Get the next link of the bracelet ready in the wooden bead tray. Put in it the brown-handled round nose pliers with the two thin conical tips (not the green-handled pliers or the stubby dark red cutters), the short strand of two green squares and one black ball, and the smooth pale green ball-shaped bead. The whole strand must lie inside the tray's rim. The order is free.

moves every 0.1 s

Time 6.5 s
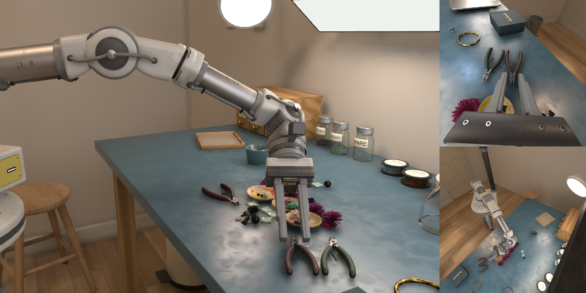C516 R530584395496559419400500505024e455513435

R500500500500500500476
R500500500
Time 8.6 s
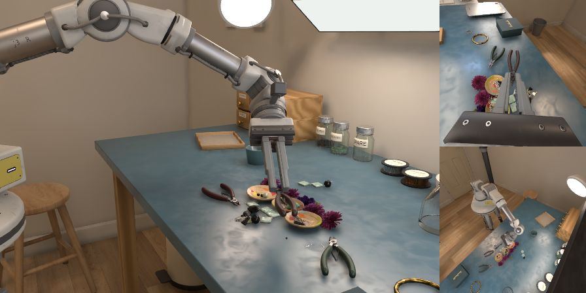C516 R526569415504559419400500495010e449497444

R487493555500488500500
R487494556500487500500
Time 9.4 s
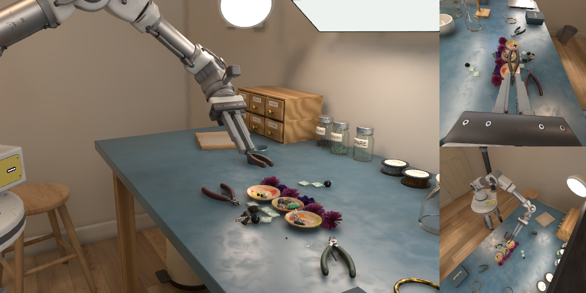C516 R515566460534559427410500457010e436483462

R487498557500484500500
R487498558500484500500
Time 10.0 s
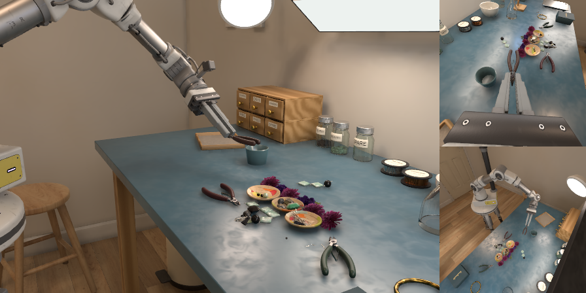C516 R507565495556559442429500430010e427482475

R487502558500485500500
R487503557500485500500e491509518
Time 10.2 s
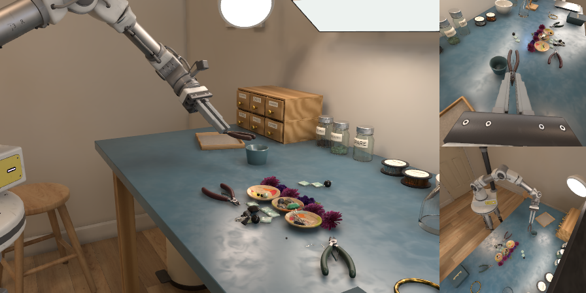C516 R504566507562559448436500423010e424483479

R487504558500486500500
R487505558500487500500
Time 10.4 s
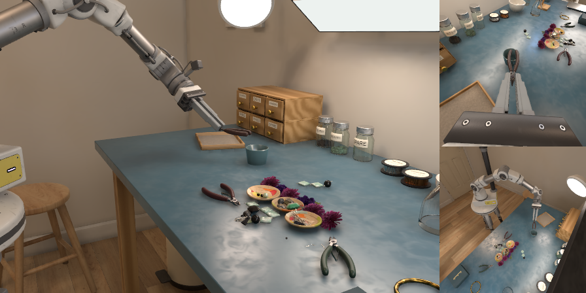C516 R502567518566559454444500417010e423485483

R487507558500488500500
R487509557501489500500
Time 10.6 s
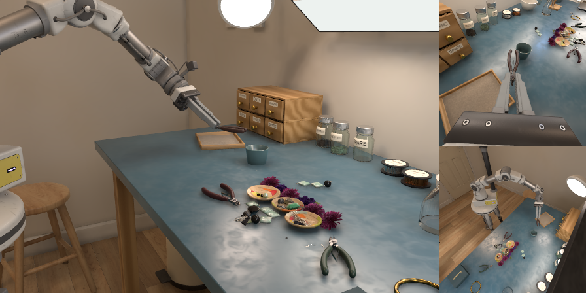C516 R499568530570559460450499413010e420489487

R488512553501492500500
R490514547500495499500
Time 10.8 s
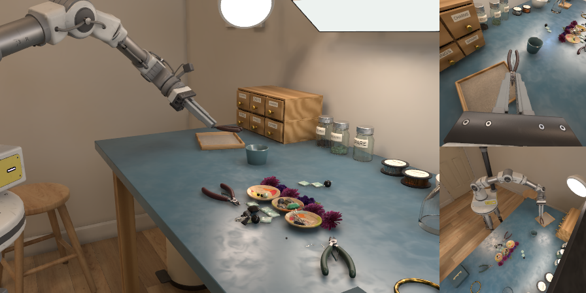C516 R496571541571560464455500411010e418495492

R492516538
R493517529
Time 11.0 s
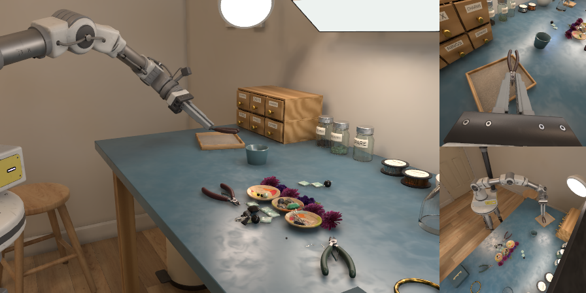C516 R495574548572559464456500410010e416504497

R496516517
R498513509
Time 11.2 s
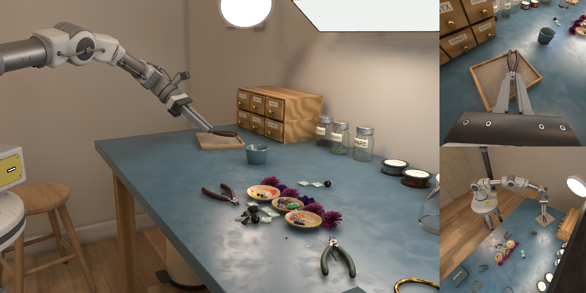C516 R494577551572559464456500410010e414511500

R500508503
R500503501
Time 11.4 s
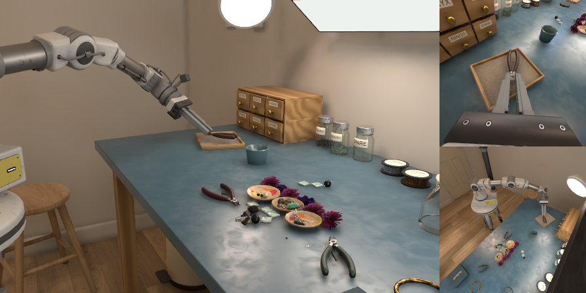C516 R494579552572559464456500410010e414513501

hold
hold
R500504500
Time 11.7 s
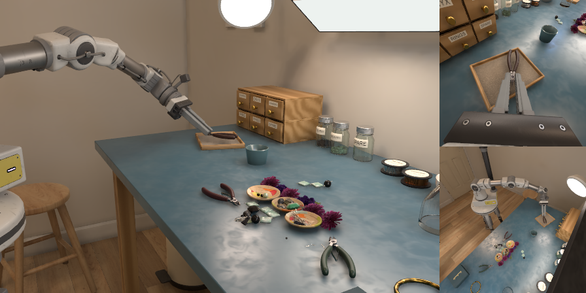C516 R494579552572559464456500410010e414513501

R500509500
R500511501
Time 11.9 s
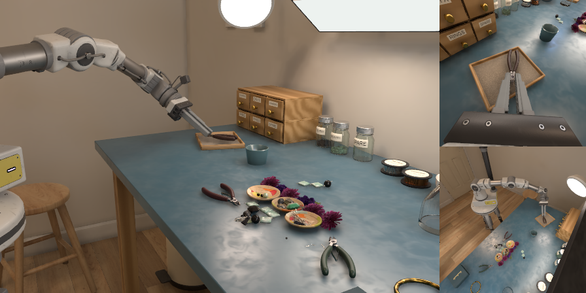C516 R494580551572559464456500410010e414515501

R500508501500499500510
R499505500500499500507
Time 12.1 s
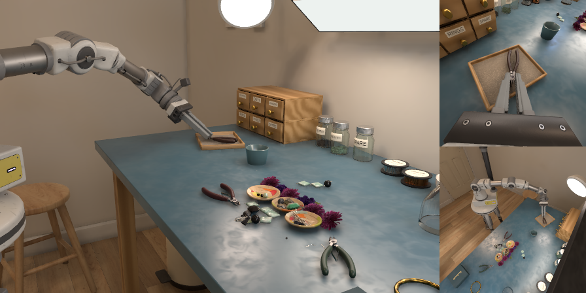C516 R494582552573559465456500410017e414516501

hold
R500500500
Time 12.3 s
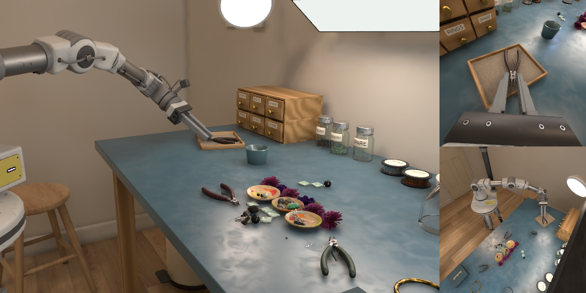C516 R494583552573559465457500410017e414516501

R501498500
R501491499
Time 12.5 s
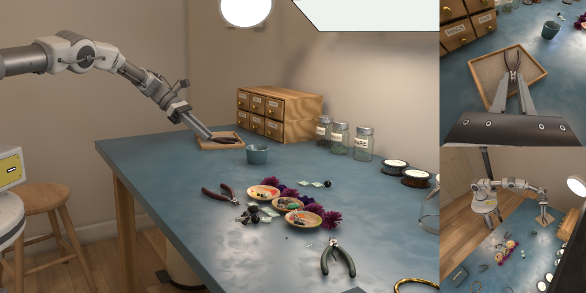C516 R494582552573559465457500410017e414516501

R502481497
R507472489
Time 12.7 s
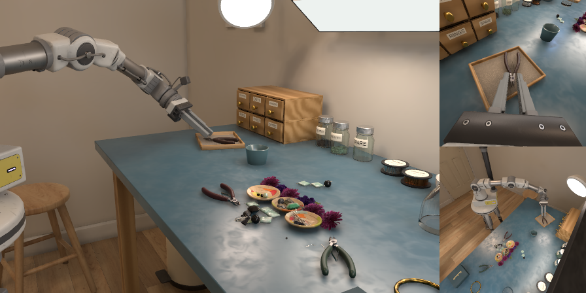C516 R494579551573559465457500410017e414513501

R513469478500500501509
R520471465500499500500
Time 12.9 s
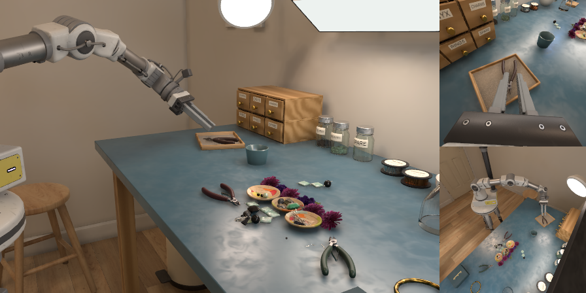C516 R497573547573559465457500410018e416505498

R524477457500498500500e518453467
R527485451500497500500
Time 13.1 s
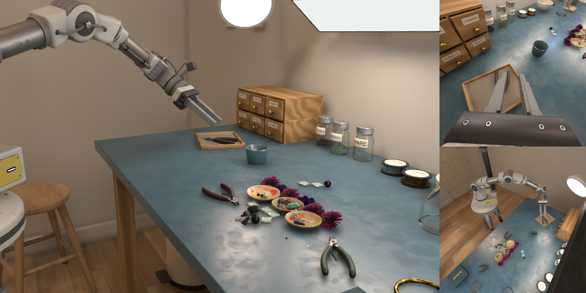C516 R501568539573559466458500409026e419495492

R529489450500497500500
R529493450500496500500
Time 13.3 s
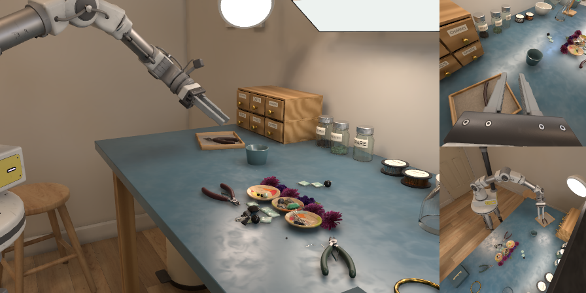C516 R507566529574559468460500408026e422488484

R529495450500496500500
R528498450500496500500
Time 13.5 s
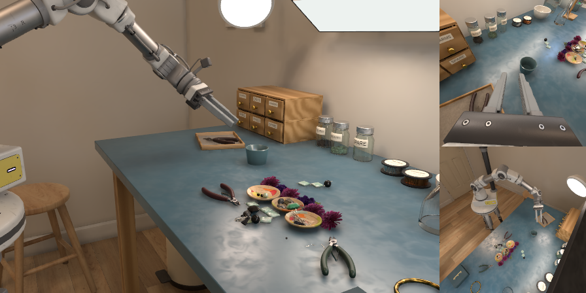C516 R513565519575559470463500407026e424482478

R529499450500496499500
R529501449500495499500
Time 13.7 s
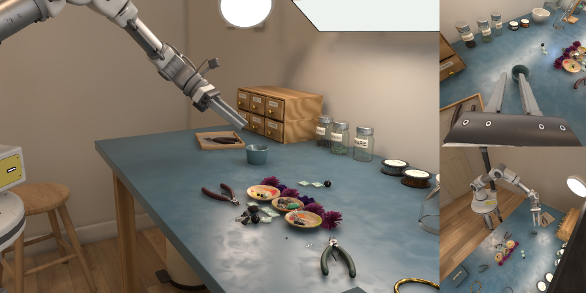C516 R519564509576558472465500406026e426478472

R528502450499495500500
R529503449499495500500
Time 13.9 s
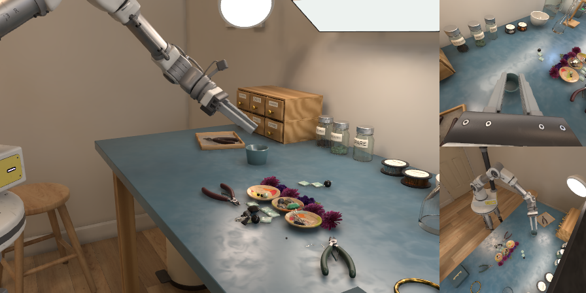C516 R525565499577558475469500405026e428475467

R529504451500496500500
R529506451500496500500
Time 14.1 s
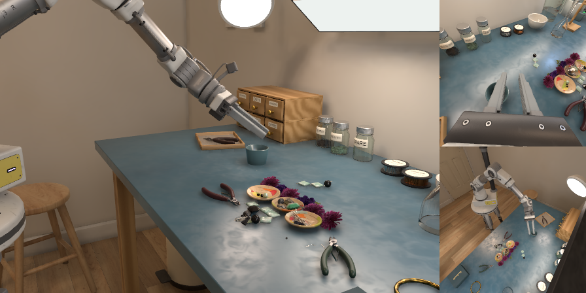C516 R531565488578558477472500404026e430474462

R529507452500496500500
R529508452500497499500
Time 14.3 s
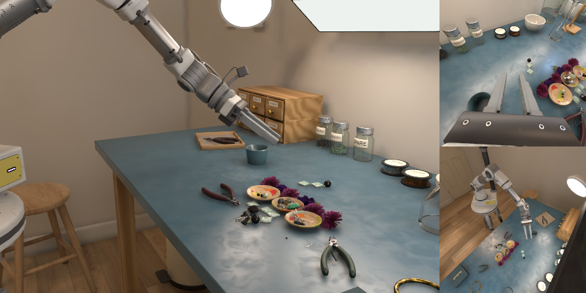C516 R537567479579558479475500403026e432474457

R527509456500497499500
R525511463
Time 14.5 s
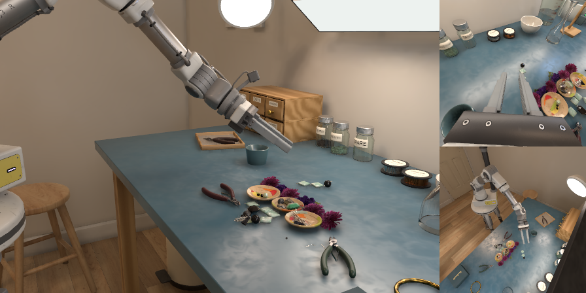C516 R542569469580557481476500403026e435475453

R522511471
R517510480
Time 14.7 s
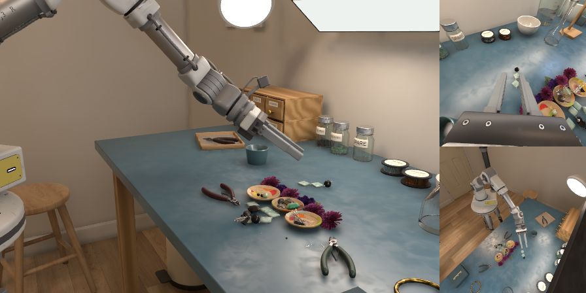C516 R547571463580557481477500403026e438477451

R512509487
R506506495
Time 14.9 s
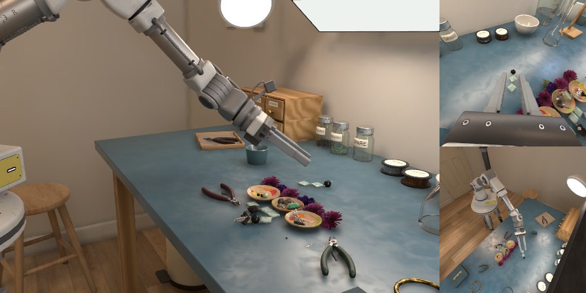C516 R550573460580557481477500403026e439479450

R503503498
hold
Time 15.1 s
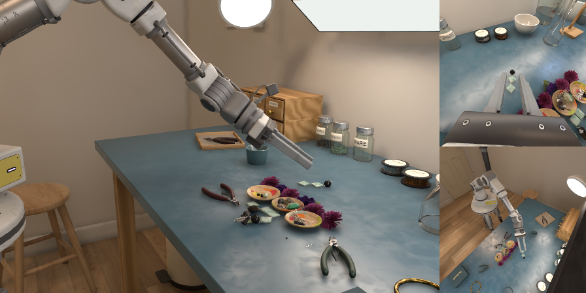C516 R550574460580557481477500403026e440480450

hold
hold
R507504498
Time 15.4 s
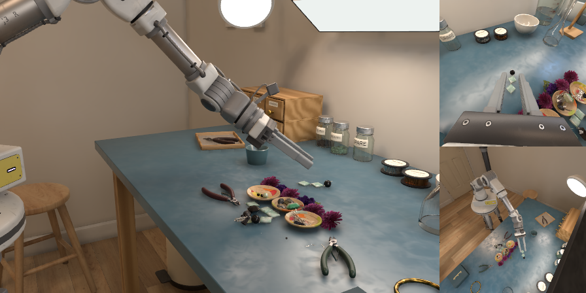C516 R551574460580557481477500403026e440480450

R514510497
R519516495
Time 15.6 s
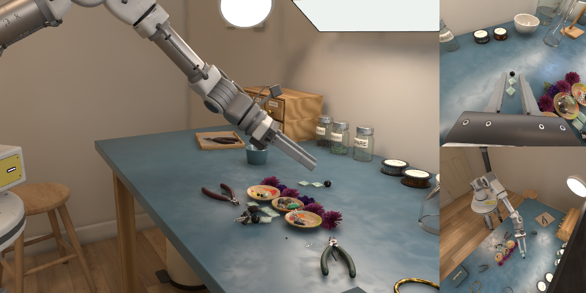C516 R553575459580557481477500403026e442483450

R518517496
R515516496
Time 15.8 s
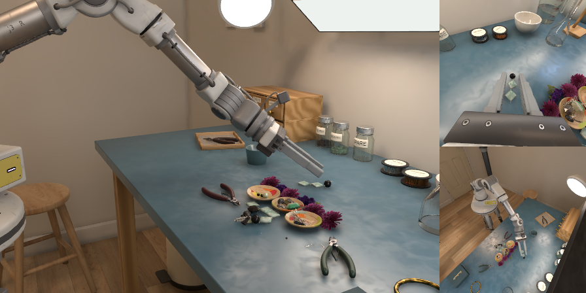C516 R557579458580557481477500403026e444488449

R511514497e509517495
R507511498
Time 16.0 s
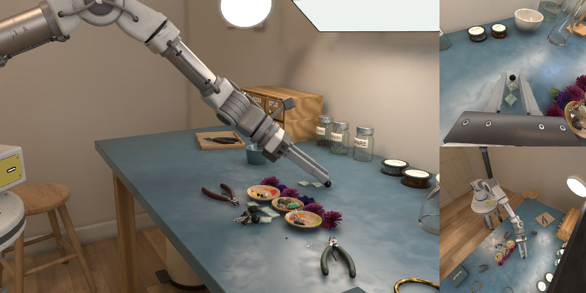C516 R559582458580557481477500403026e446491449

R504509498
R502505501
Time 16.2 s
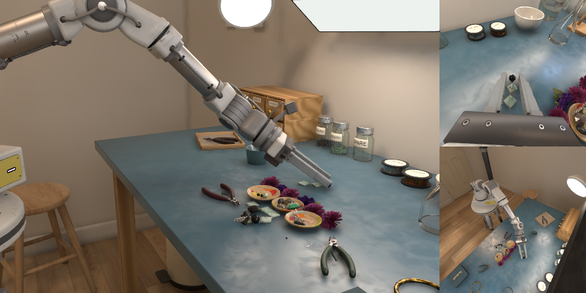C516 R560584457580557481477500403026e447493448

hold
hold
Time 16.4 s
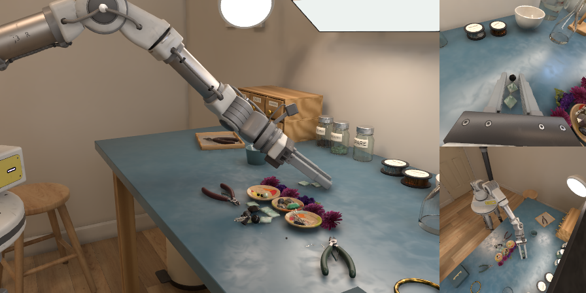C516 R561584457580557481477500403026e447494448

R500500500500500500474
hold
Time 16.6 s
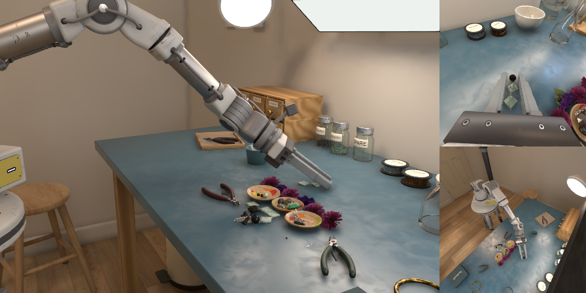C516 R561584457580557481477500403017e447494448

hold
hold
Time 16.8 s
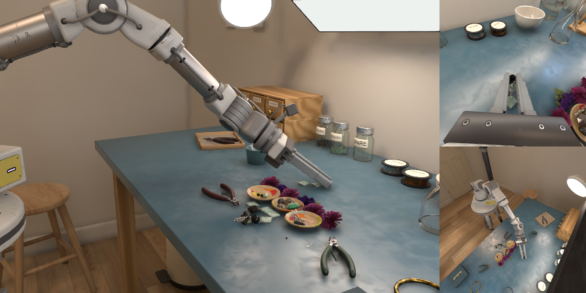C516 R561584457580557481477500403013e447494448

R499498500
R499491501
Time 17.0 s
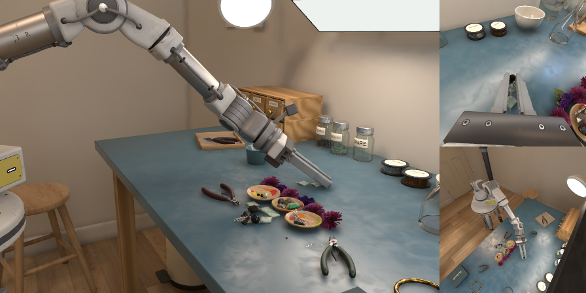C516 R560584457580557481477500403013e447494448

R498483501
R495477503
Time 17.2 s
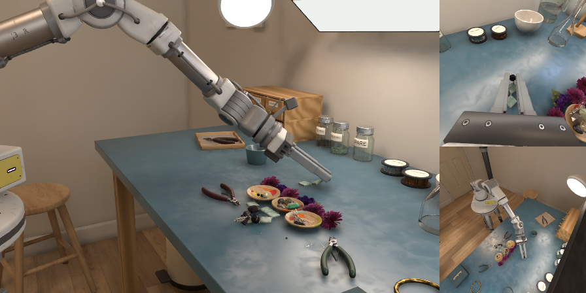C516 R560580458580557481477500403013e446491448

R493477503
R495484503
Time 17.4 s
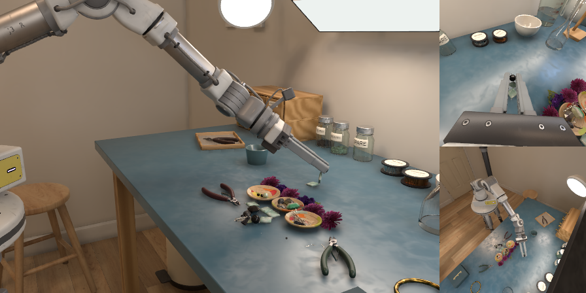C516 R558575458580557481477500403013e444487448

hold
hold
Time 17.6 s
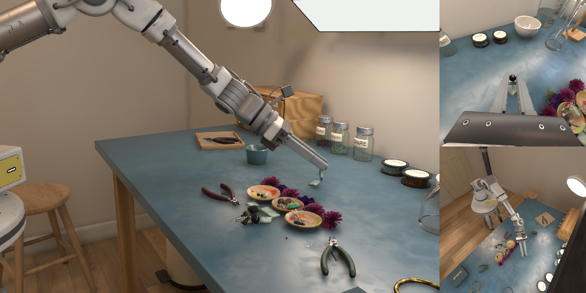C516 R558575459580557481477500403015e444486448

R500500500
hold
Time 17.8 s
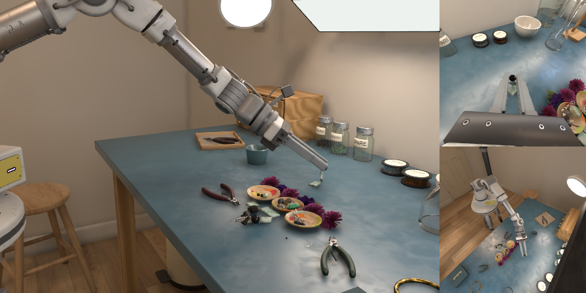C516 R558575459580557481477500403015e444486448

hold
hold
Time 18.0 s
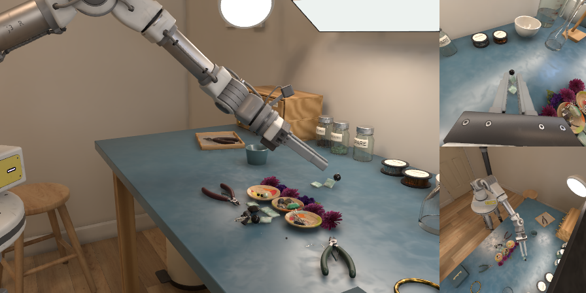C516 R558575459580557481477500403015e444486448

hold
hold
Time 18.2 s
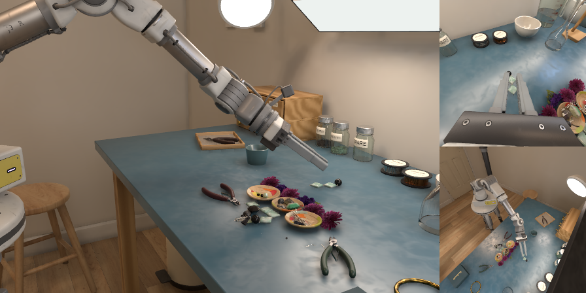C516 R558575459580557481477500403015e444486448

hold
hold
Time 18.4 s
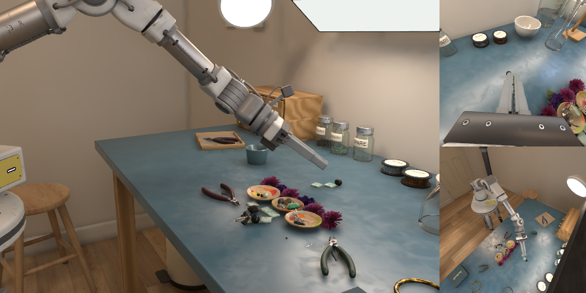C516 R558575459580557481477500403000e444486448

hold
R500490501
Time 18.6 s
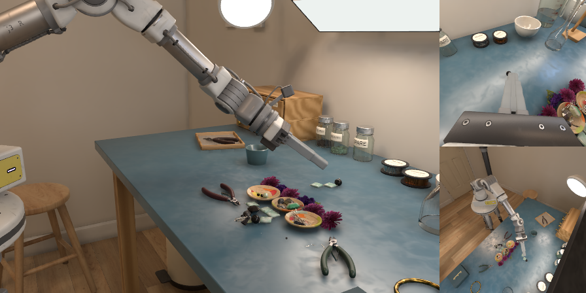C516 R558575459580557481477500403000e444486448

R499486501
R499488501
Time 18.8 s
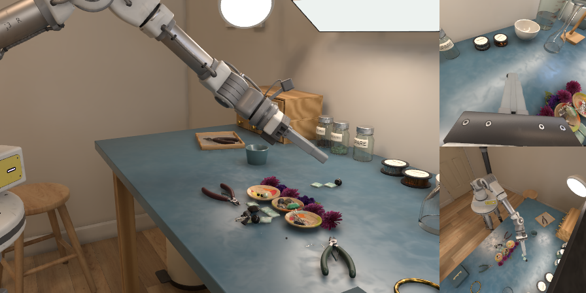C516 R558571459580557481477500403000e443484448

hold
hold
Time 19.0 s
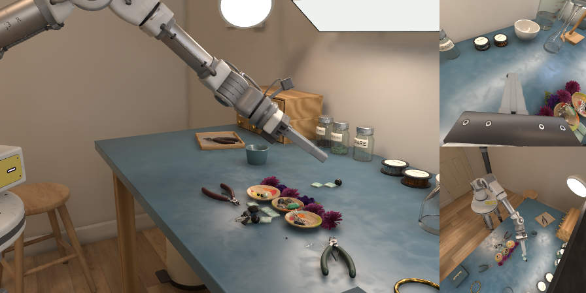C516 R558571459580557481477500403000e442484448

R501503500500497500526
R501506500500493500500
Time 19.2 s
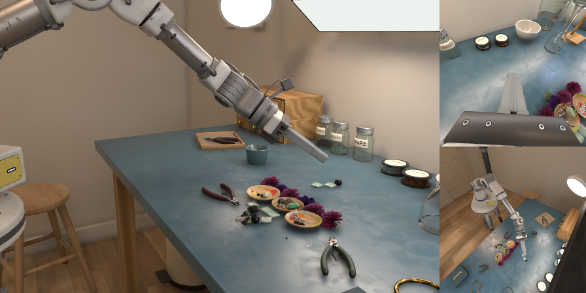C516 R558571459580557483479500402006e443484447

R501508499500491500500
R501507501500490500500
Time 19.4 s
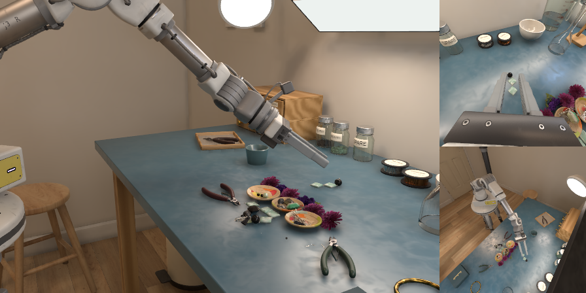C516 R558573459581557488486500401026e443484446

R501507501500491500500
R501507500500493500500
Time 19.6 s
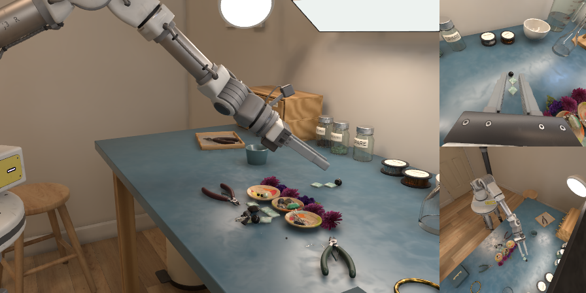C516 R559574459582557493492500400026e443484444

R501504500500496500500
hold
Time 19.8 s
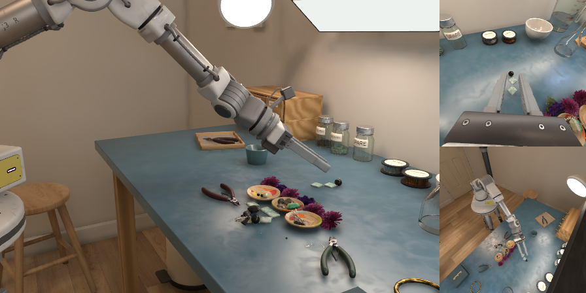C516 R559575459582557495494500400026e444484442

hold
hold
R507504500500498500500
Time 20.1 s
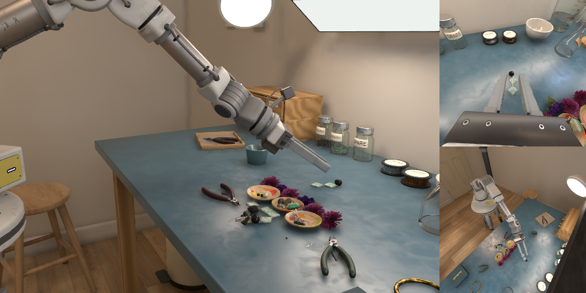C516 R559575459582557495495500400026e444484442

R513508500500495500500
R516513500500494500500
